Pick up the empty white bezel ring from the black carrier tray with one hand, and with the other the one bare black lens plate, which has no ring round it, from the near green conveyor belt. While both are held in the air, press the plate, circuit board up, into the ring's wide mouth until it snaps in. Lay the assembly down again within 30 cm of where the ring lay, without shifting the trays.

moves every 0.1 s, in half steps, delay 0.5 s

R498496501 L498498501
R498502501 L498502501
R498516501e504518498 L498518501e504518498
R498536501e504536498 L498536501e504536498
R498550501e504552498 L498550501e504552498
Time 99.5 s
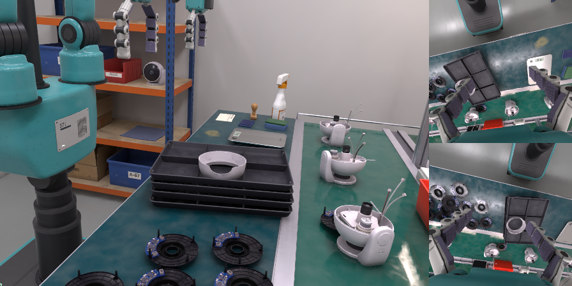C520 R462521439500600500524500597116e369433485 L486525539500600500524500597116e389433573

R498552501e502558499 L498550501e502558499
R498540501e500550500 L498540501e500550500
hold
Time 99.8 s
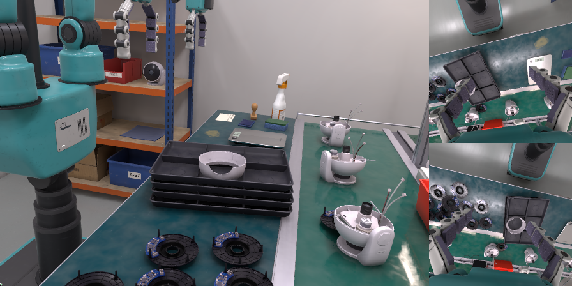C520 R462521439500600500524500597116e369433485 L486525539500600500524500597116e390433573

hold
hold
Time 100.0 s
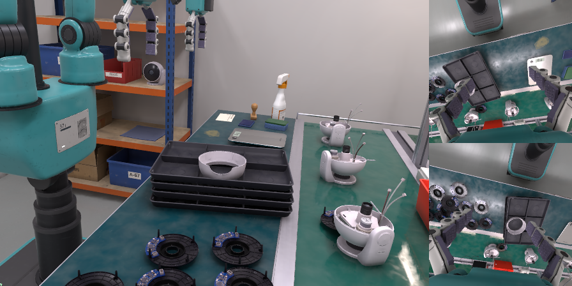C520 R462523439500600500524500597116e369435485 L486527539500600500524500597116e390435573

hold
R514508496498496496483 L502512477497490499483
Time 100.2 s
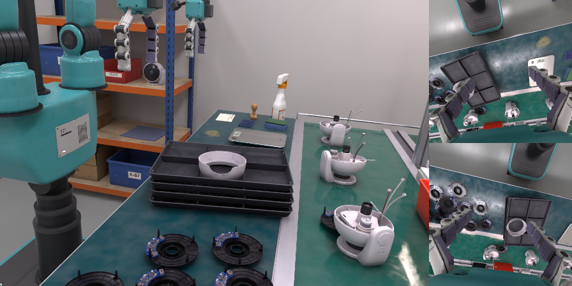C520 R462528439500600500524500597116e369439485 L486532539500600500524500597116e390439573

R531516490499494494465 L507524450497478499465
R555530481499490489500 L513540421496466500500
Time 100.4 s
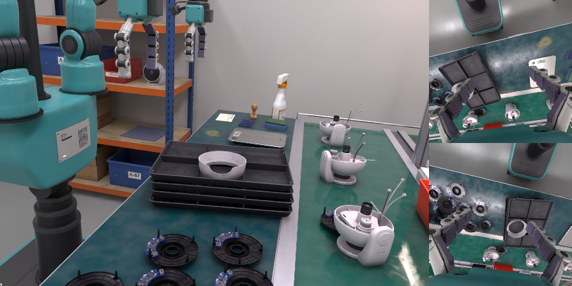C520 R462531439500600500524500597116e369443485 L486535539500600500524500597116e390442573

R572538475499488485461 L518550398493458499460
R583544470499484483500 L519556387493454499460
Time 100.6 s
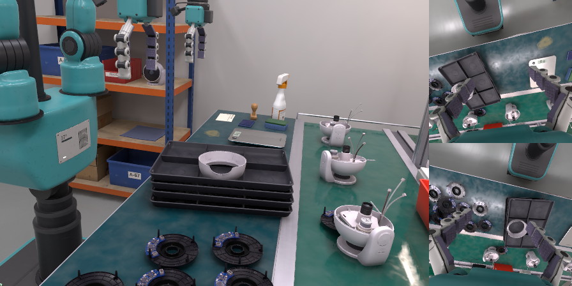C520 R462531439500600500524500597116e369443485 L486535539500600500524500597116e389443573

R587544468498484481479 L520558382493452499466
R587546468498484481500 L520560382493450499500
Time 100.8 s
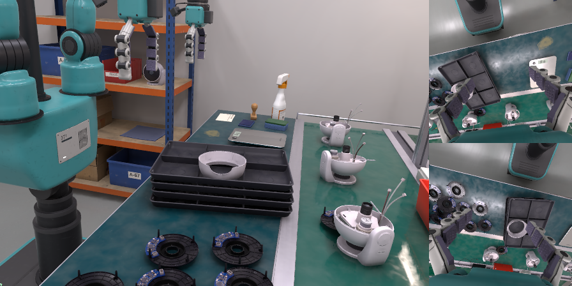C520 R462531439501600500524500597111e369443485 L486536538500600500522500597116e390443573

R589546469498484481476 L521560381490450498476
R589546469498484481500 L521560380490450498500
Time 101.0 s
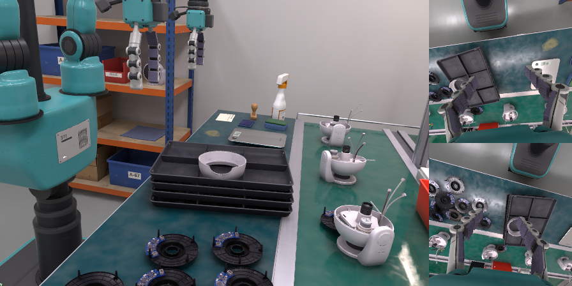C520 R467534437503600500521500598076e371443484 L488539532500600499513501599093e393443571

R589546469498482481487 L521560380490450498487
R589546469498482481500 L519560381490448498500
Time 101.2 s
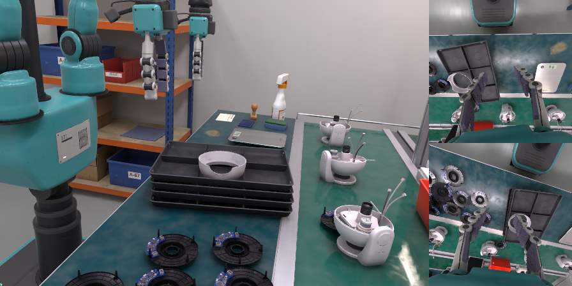C520 R473537435507600500517499599061e376444481 L489543523501600497501503600061e398444568

R587546470498482481500 L520560382491448500500
R586544471498484481500 L520562382491448500500
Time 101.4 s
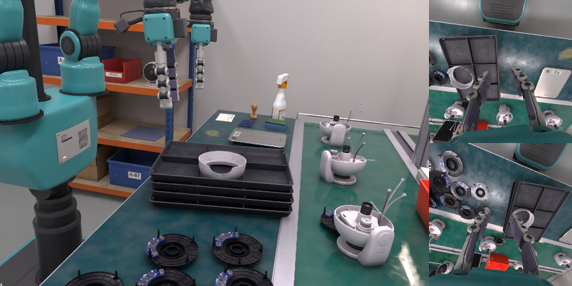C520 R480541432512599500513499599043e381445479 L491548514501600496488504599044e403446565

R581542470496486482500 L520564389491450500500
R572536475497488484500 L517574410492456497500
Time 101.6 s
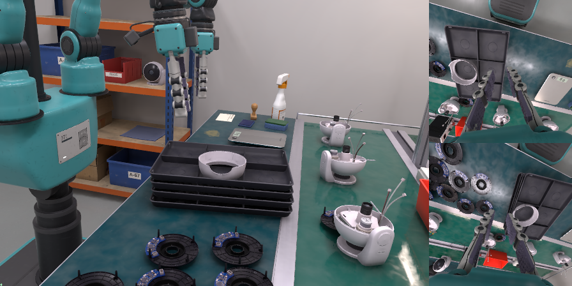C520 R487545430517599500508499600026e386447476 L493553505503600494475506597026e408448560

R562530477498488486500 L513580434493464499500
R548522484499490489500 L511574462495474498500
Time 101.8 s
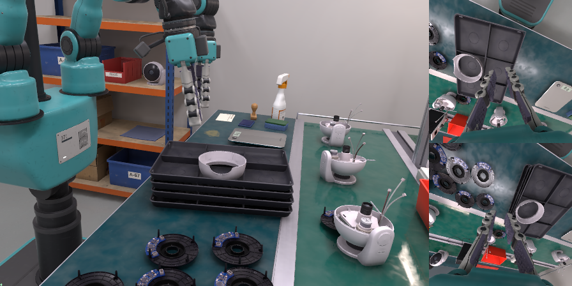C520 R494549427521598501503499600022e391449473 L494558495504600493462508592023e412450555

R535516490498492492500 L507560481496482500500
R522508494 L504538494497490499500
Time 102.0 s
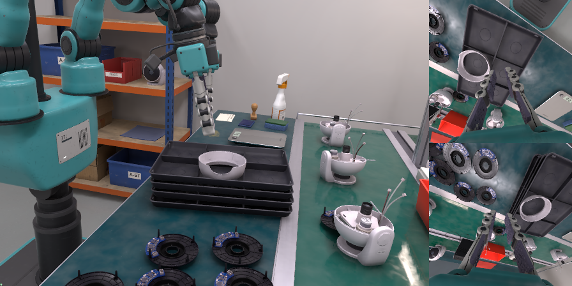C520 R501553425526597501499499600022e396452470 L496563486505599491450510586023e417453550

R511502499498498496500
L498506501
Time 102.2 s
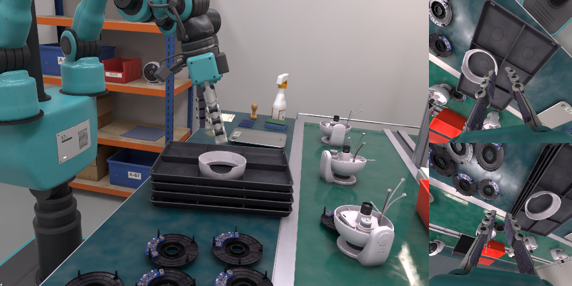C520 R507556422530595501496500600022e400455468 L498569479507599490440512579023e420457545

hold
hold
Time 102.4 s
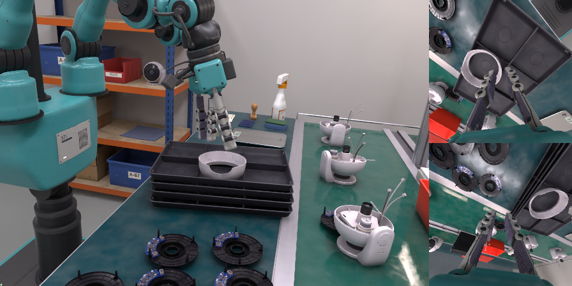C520 R511558421532595502493500600022e403457466 L499575476508599489434513574023e424461541

hold
L499496503
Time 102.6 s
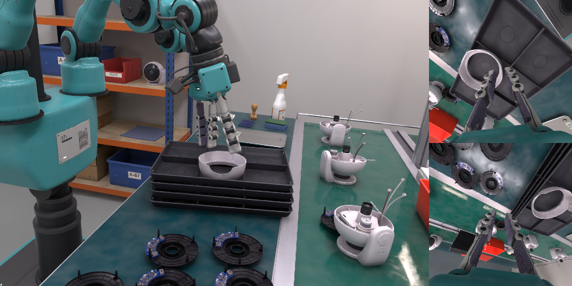C520 R513559420533594502492501600022e405458465 L499578475508599489432513572023e425462539

hold
R497494504 L497494504
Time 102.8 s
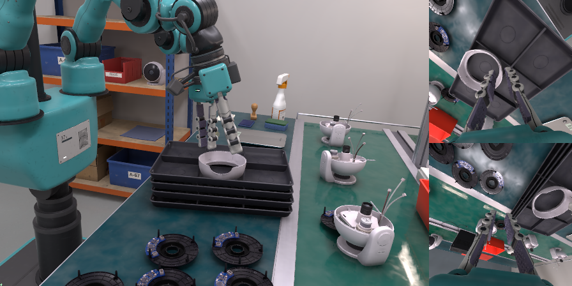C520 R513559420534594502491501600022e405458465 L499579475508599489432514572023e426463539

R495492504 L498492505
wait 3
R499496503
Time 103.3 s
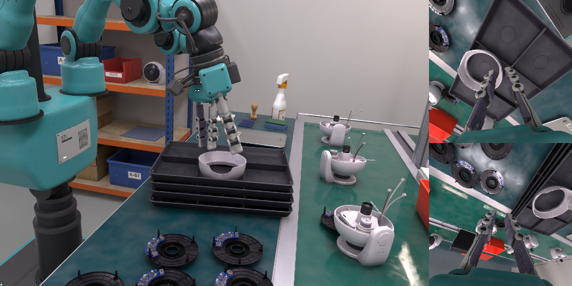C520 R513559420534594502491501600022e405458465 L499579475508599489432514572023e426463539

hold
hold
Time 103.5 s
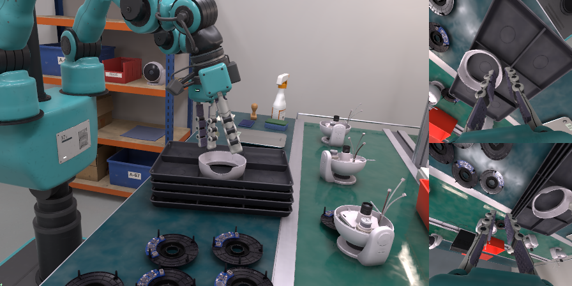C520 R513559420534594502491501600022e405458465 L499579475508599489432514572023e426463539

L501514502
L502530499
L502542499501500502500
L504542498
L502534499
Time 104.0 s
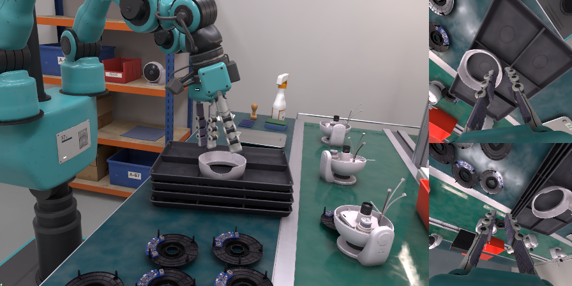C520 R513559421534594502491501600022e405458465 L499578475508599489432514572023e425463539

L500526500
L498516501
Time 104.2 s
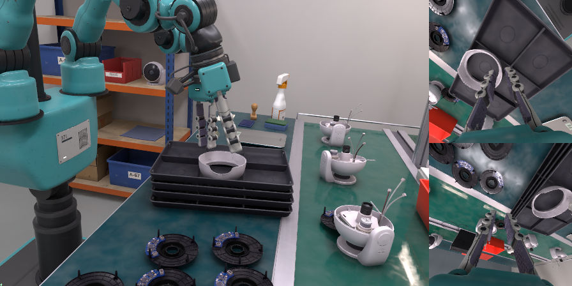C520 R513558421534594502491501600022e405458465 L499579475508599489432514572023e426463539

hold
hold
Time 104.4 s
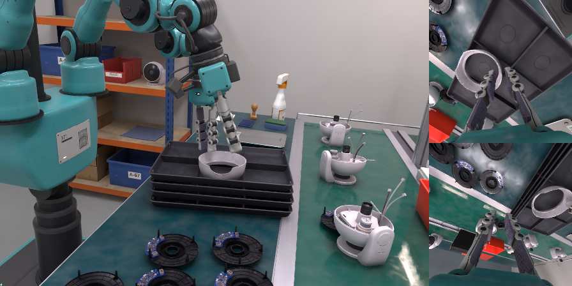C520 R513558421534594502491501600022e405458465 L499582475508599489432514572023e427464538

L499498503500500500477
hold
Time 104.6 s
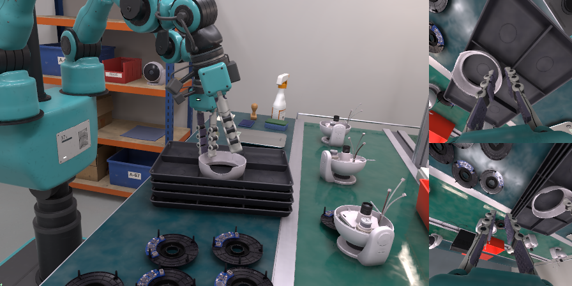C520 R513559421534594502491501600022e405458465 L500585475508599489432513572022e429466537

hold
hold
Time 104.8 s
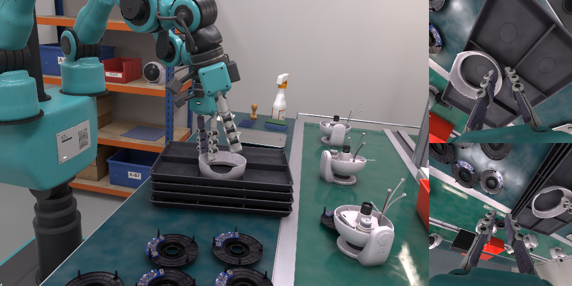C520 R513559421534594502491501600022e405458465 L500587475507599489432513572022e429467536

hold
hold
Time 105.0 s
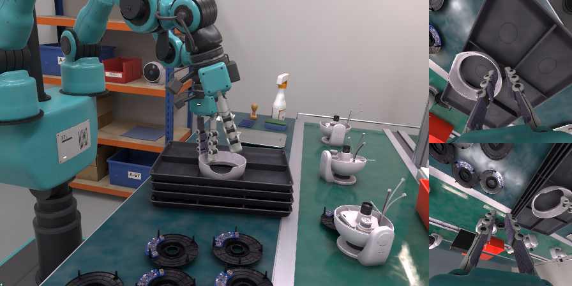C520 R513559421534594502491501600022e405458465 L500588474507599489432513572022e430467536

hold
hold
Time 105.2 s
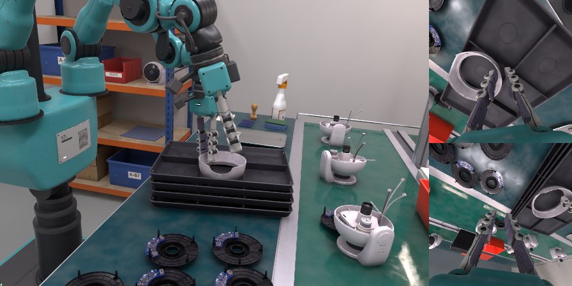C520 R513559421534594502491501600022e405458465 L500588474507599489432513572015e430467536

R524510513501498497500 L498480501
R550524527499494494500 L499464503
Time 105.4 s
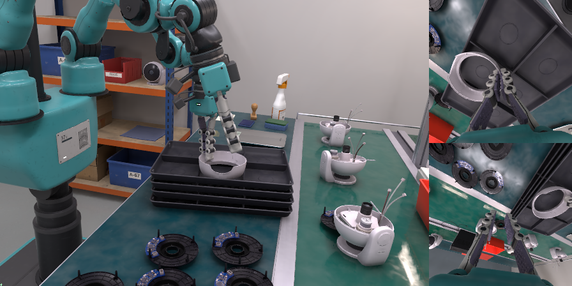C520 R513559421534594502491501600022e405458465 L500588475507599489432513572001e430468536

R581542541499492489500 L501446511499504498500
R600552552498488487500 L504438522499510498500
R611558558498488486500 L507444539497518499500
R616560558498486486500 L511454552498524501500
R617560560498486486500 L514466562500530500500
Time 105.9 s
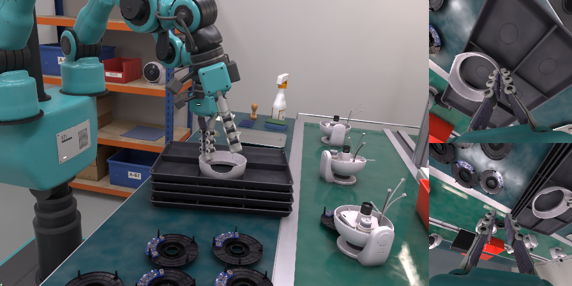C520 R513559421534594502491501600022e405458465 L500588475507599489432513572001e430467536

R619560559498486486500 L516472566500532500500
R619562559499486485500 L515474568500532500500
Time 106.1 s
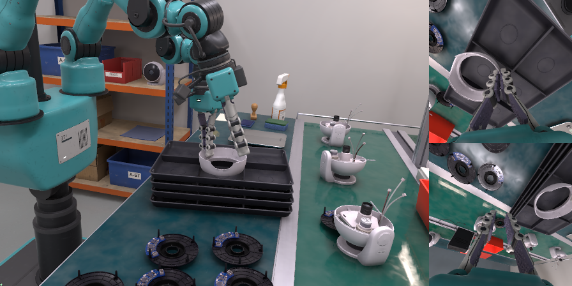C520 R518562423536593503489501599022e409461465 L500584475507599490432513573001e428466537

R618562562499486485500 L514474567500532500500
R616568558499488485500 L513476565500530500500
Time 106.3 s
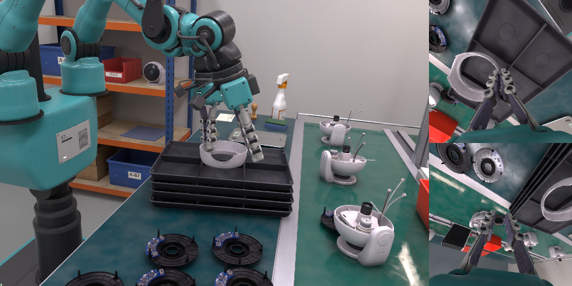C520 R527566427539592504486502599022e414465465 L500580477507599489435513575001e427463540

R609572552498488486500 L513478560502528499500
R592580540498490487500 L511480552502524499500
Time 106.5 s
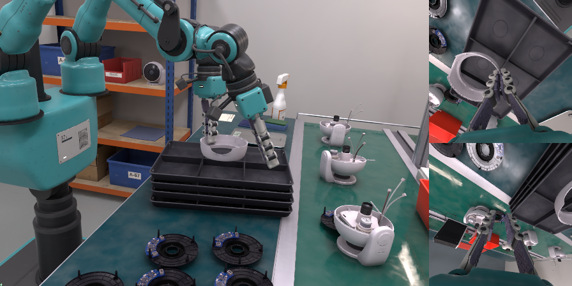C520 R536571431542590504483503598022e420470465 L501577481506599488441513579001e426461542

R574584529499492489500 L507482543500520500500
R551576518 L505484533500516500500
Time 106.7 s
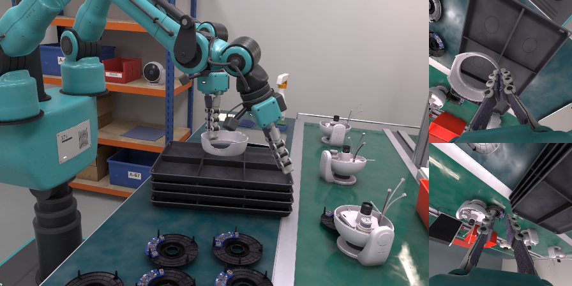C520 R545576436545589506479504598022e426476465 L503575486505599487448513584001e426460545

R534560511 L503488525500512500500
R518536505498498496500
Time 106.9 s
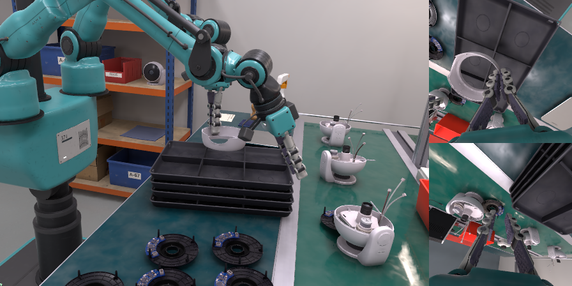C520 R554581440548587507476505597022e432484466 L504573491504599487455513588001e425459548

hold
L500496504
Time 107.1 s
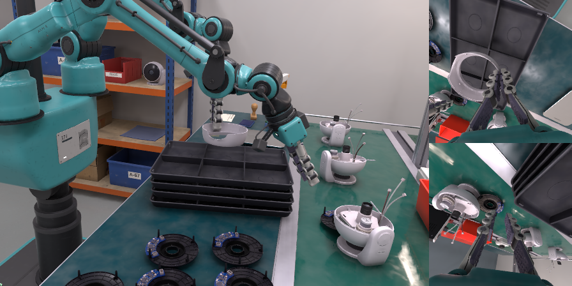C520 R562588444551586508473506596022e437492466 L505572495503599487461513591001e425458550

R498498501500500500500
hold
